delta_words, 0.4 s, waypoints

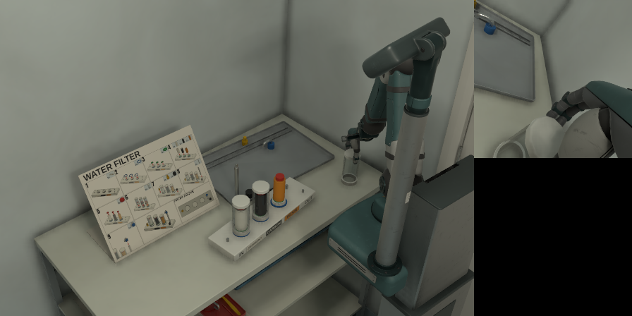R 398 1254 1658, 0 100 0, -7 0 100, 59, tips 15 10 124, 24 84 126, 7 83 126. Base. Camera 1378, -1 61 79, 100 1 0

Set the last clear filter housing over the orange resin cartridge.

R close 21t500514499i500492500m500491499
